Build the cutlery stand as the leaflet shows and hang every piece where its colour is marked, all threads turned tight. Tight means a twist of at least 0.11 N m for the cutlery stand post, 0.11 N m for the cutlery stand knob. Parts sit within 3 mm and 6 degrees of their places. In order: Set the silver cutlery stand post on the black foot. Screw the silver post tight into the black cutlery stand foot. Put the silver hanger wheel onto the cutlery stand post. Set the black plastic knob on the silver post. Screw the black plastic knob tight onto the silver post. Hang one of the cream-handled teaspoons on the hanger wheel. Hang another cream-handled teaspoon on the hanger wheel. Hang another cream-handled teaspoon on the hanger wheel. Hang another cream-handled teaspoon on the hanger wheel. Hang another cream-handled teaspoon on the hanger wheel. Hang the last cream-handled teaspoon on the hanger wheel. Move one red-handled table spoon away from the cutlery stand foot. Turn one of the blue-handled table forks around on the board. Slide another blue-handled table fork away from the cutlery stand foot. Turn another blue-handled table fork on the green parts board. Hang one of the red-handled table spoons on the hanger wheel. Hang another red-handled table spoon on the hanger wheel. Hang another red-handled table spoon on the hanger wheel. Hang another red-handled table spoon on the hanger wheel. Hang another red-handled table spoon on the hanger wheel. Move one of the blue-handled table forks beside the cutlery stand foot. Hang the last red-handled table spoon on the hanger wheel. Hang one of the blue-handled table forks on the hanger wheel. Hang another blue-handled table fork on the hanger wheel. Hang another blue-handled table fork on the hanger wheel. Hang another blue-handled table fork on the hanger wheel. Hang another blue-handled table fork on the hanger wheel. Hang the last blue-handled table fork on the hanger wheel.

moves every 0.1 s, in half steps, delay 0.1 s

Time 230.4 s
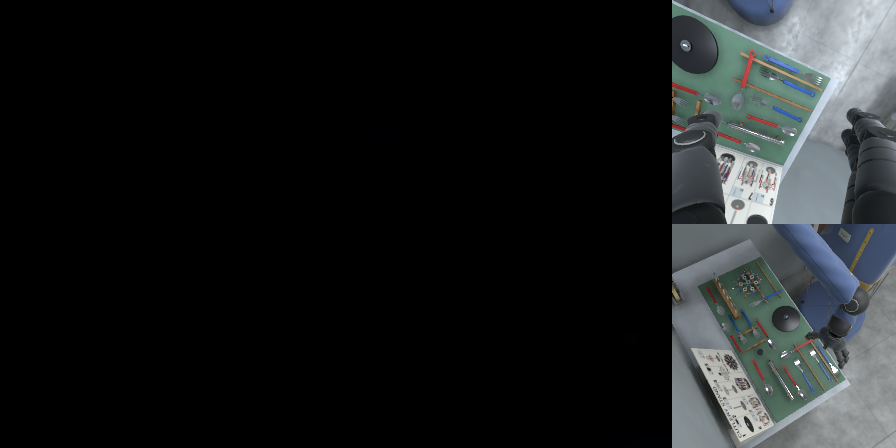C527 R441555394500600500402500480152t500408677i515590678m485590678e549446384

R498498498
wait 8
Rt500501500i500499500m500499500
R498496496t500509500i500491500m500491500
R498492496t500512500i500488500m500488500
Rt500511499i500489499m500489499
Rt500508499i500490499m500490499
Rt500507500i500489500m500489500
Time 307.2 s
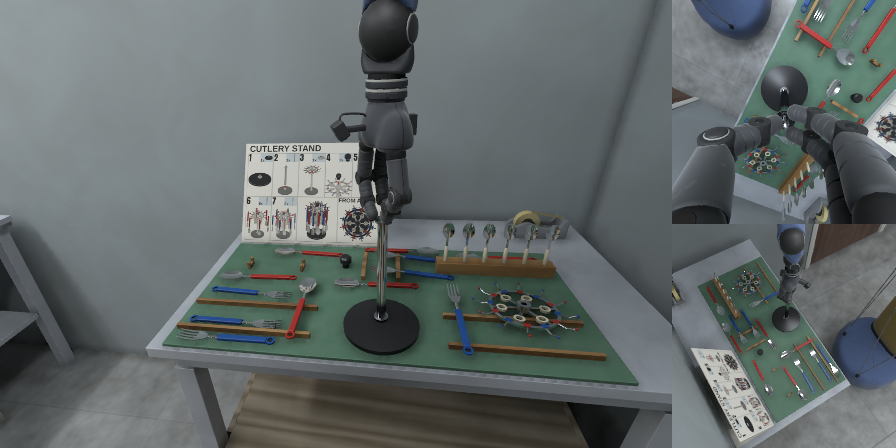C527 R515558382499600500469500595003t500488673i515513677m485513677e598438323

hold
R498496497500500500500
hold
hold
R497498500
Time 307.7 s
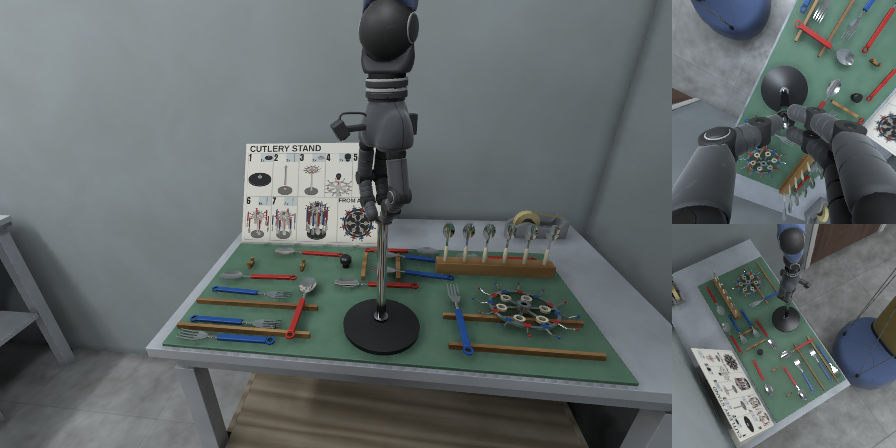C527 R515558382499600500469500595003t500488674i515513677m485513677e598438323

Rt500513494i500486494
Rt500510495i500489495m500490495
Rt500499499i500499498m500500498
Rt500489502i500509500m500509500
Rt500487503i500511501m500512501
R498496497t500485504i500512502m500512502
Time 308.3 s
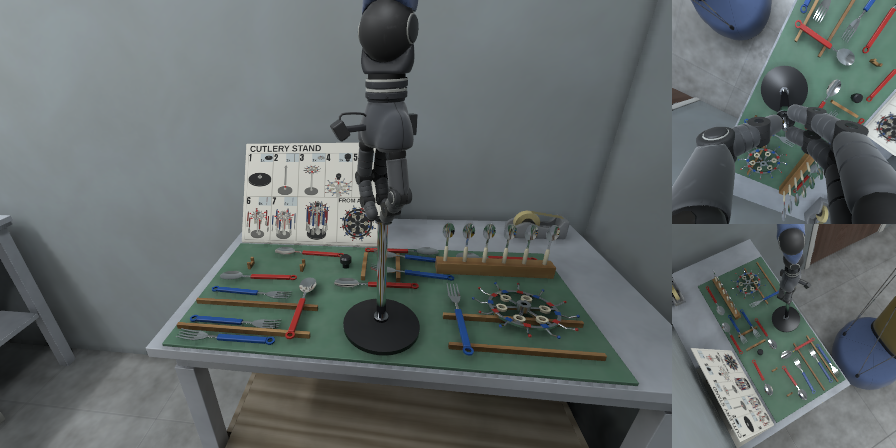C527 R515558382499600500469500595005t500486673i515514676m485514676e598438324

Ri500506501m500506501
Rt500498501i500502501m500501501
Rt500501500
Rt500502500i500499500
hold
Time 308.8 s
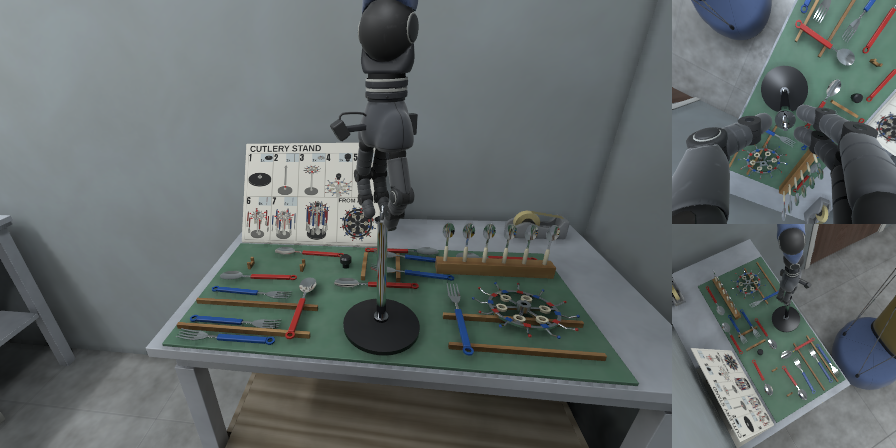C527 R515558382499600500469500595028t500474677i515525679m485524678e598438324

hold
R497488500
R499476498e502472496
R508460497e504452489
R520448497t500501500i500499500m500499500e511458477
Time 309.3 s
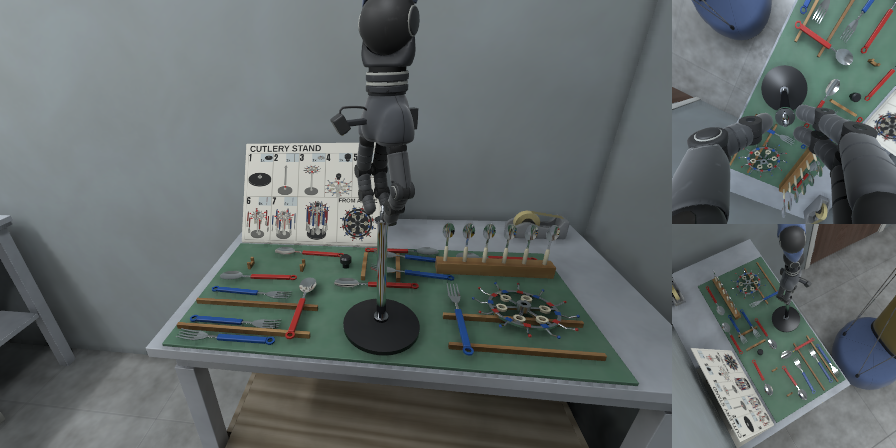C527 R515555382499600500469500595027t500474677i515524678m485524678e598435324

R546452495
R572468494500498500500
R597494493499490498500
R610514498497480500500e534508428
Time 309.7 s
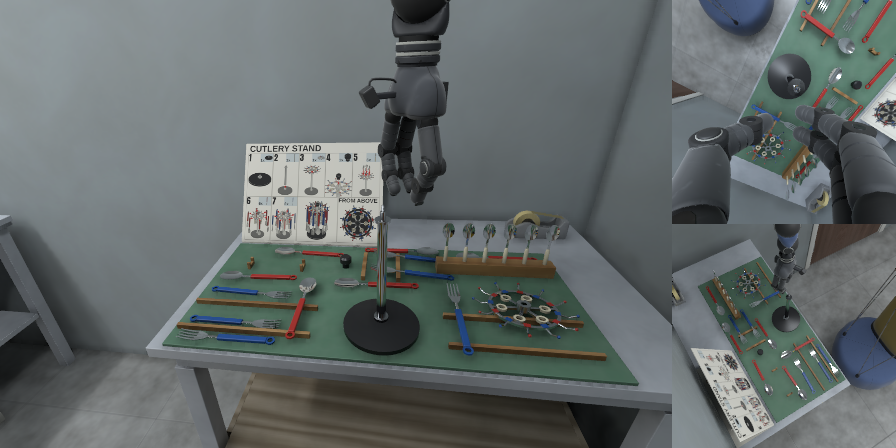C527 R527547381499600500467499595026t500475677i515523678m485523678e603429314

R613536501497464500500e526514438
R606550506497452500500e518516457
R596560511497442500500e507510482
R592570514496436501500e504512495
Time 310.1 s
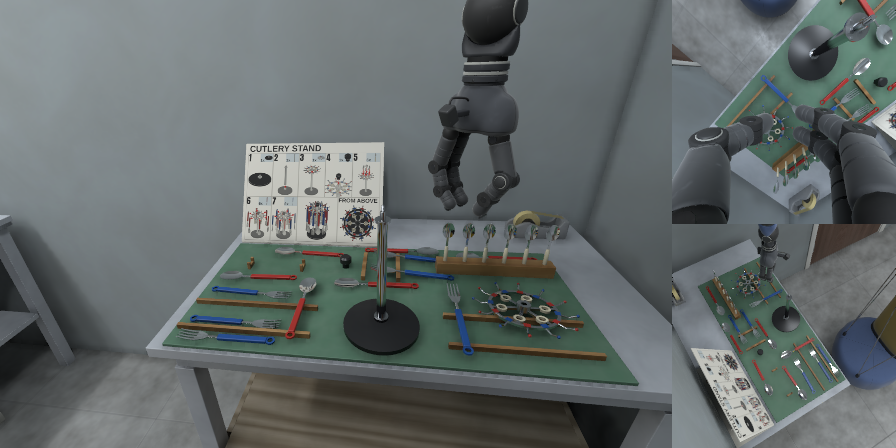C527 R552556382499600497441501581025t500475677i515523678m485523678e608431302

R586578516497432502500e499520506
R583586518497432502500e494526519
R577590520498430504500
R571592522498432504500
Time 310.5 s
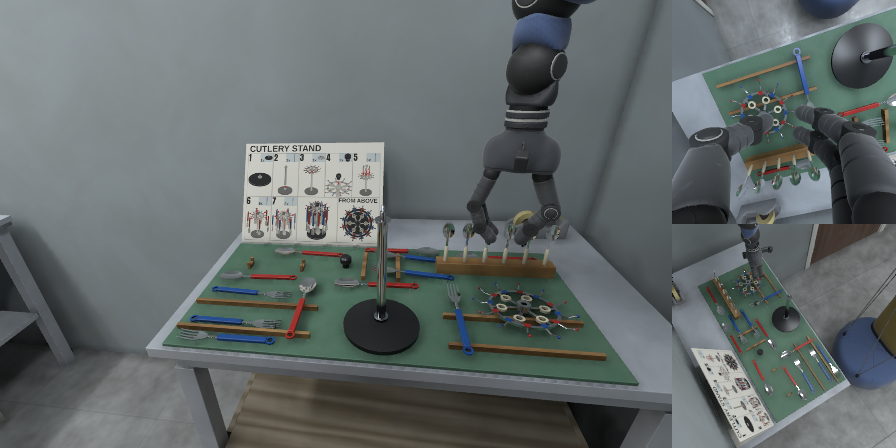C527 R571574386498600493409501542025t500475677i515523678m485523678e608434303

R564596522500436503500e478534551
R554594520500442503500
R538582514500456503500e480554537
R524570509501468502500e487566520
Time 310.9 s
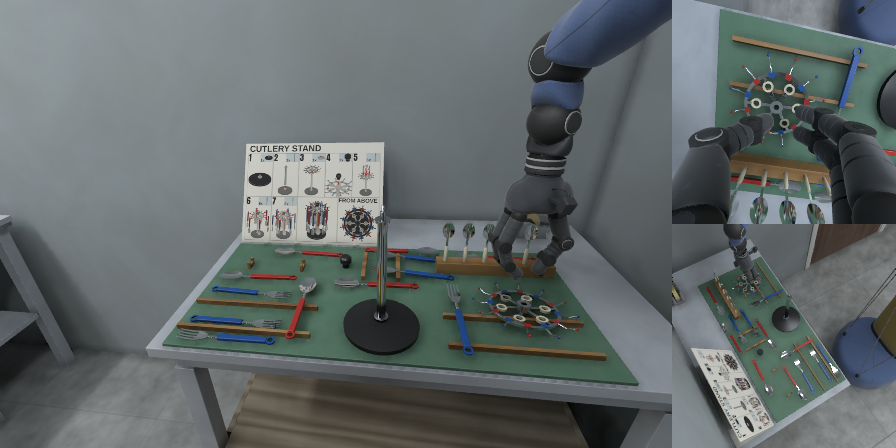C527 R585595391497599490400497498025t500475677i515523678m485523678e603441313

R508548501503484500500e492548509
R499528498e493528508
R494512499
R494502499502500499500
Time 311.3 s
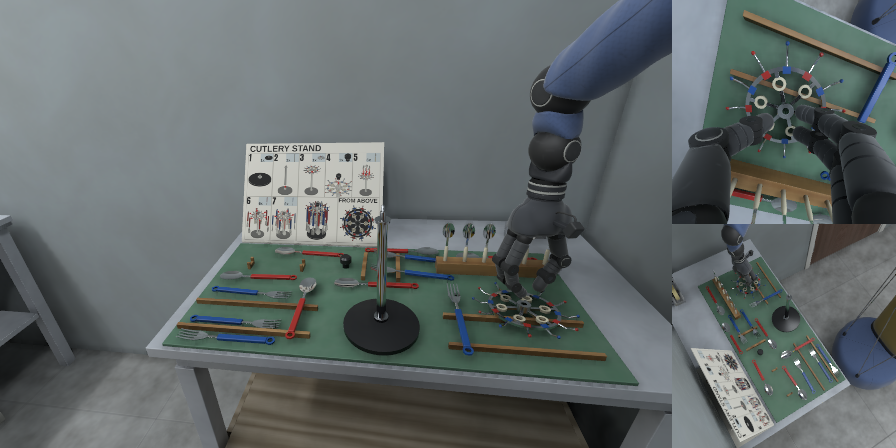C527 R588605391498599490401496487025t500475677i515523678m485523678e602450316

hold
hold
R497504500
R496510501
